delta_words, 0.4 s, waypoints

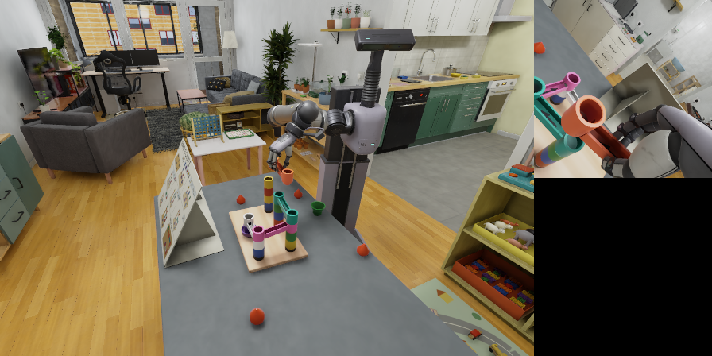R 43 390 758, -2 100 -2, -92 -2 -40, 17, tips 13 25 104, 20 55 105, 5 55 105, -9 37 47. Base. Camera 636, 0 49 87, 100 0 0

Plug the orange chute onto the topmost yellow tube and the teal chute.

R left 26 down 30 away 18 tipaway 1 cw 4 tipright 1 close 15t501512496i499494498m499493497r500500500 B500500500
